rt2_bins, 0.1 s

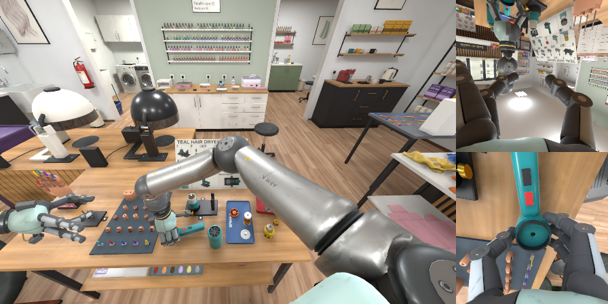R 526 58 58, -1 -1 -100, -99 12 1, 51, tips 0 -33 144, 23 26 145, 0 35 147, -23 27 146. L 584 267 294, 17 -93 -34, 98 17 0, 44, tips 0 31 145, 23 -101 131, 0 -30 147, -23 -101 131. Base. Head -24 36. Camera 136 -32 728, 74 -32 -59, -40 -92 0

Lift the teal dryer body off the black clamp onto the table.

0 128 128 122 129 128 130 183 128 128 128 128 128 128 128 128 128 128 128 128 128 128 128 128 128 128 166 128 128 128 128 128 128 128 128 128 128 128 128 128 128 128 128 128
